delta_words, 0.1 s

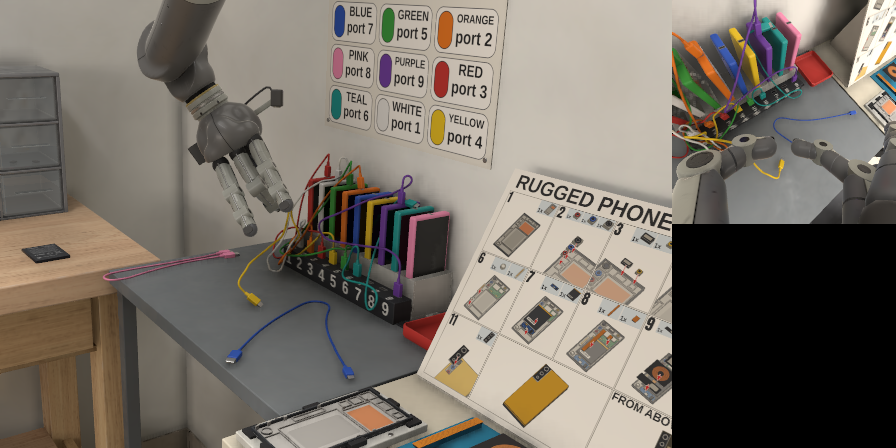R -72 311 1121, 60 80 -8, -2 -8 -100, 16, tips 0 -21 157, 30 125 157, 0 19 160, -30 125 157. Base. Camera 473, 1 29 96, 100 -4 0

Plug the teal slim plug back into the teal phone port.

R right 17 up 12 near 8 tipaway 1 ccw 12 tipright 5t500499500i500501501m500500500r500500500 B500500500
